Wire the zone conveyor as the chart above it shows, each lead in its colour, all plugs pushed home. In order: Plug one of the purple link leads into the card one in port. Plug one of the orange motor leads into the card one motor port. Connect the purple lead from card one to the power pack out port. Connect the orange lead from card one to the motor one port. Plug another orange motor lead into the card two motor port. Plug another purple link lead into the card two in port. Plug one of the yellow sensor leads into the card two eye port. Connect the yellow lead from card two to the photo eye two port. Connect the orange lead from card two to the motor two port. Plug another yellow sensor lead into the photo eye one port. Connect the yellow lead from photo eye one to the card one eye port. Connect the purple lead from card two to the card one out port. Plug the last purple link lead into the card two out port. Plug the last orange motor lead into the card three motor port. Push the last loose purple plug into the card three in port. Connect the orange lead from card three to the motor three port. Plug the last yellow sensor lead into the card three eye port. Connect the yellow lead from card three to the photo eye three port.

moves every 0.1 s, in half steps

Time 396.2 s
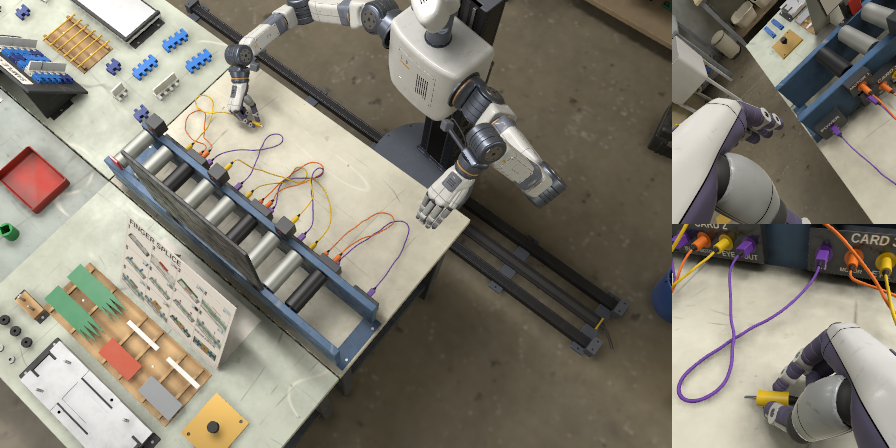C567 R411965537547580461435501424002t516534625i516558626m506545563r490543556l478541551e452944638 L547867416500600500576500565096t515512623i521394624m504394625r487393622l472396602e617882434

R494452501500528500500t500511497i501489497
R484452502498534502500
R473458503498536502500
R469466504500536500500
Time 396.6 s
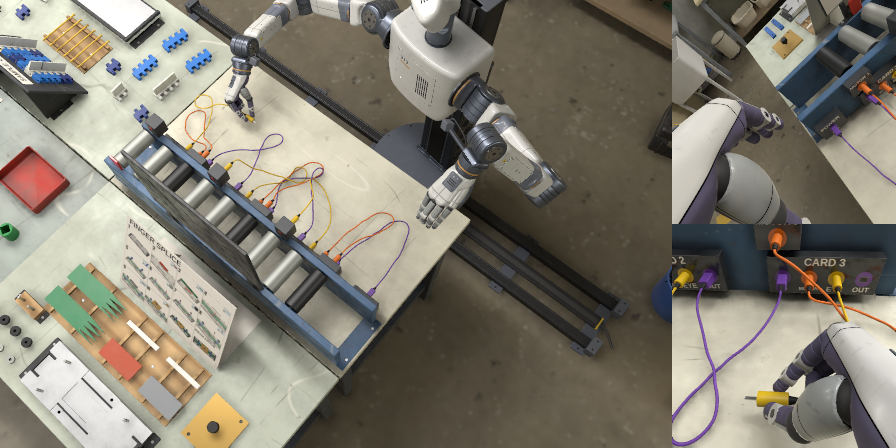C567 R406955537535580450419500442003t516534625i516558626m506545563r490543556l478541551e453937643 L547867416500600500576500565096t515512623i521394624m504394625r487393622l472396602e617882434

R469466502500538500500
R469466502500538500500
R469464502500536500500
R469466504500536500500
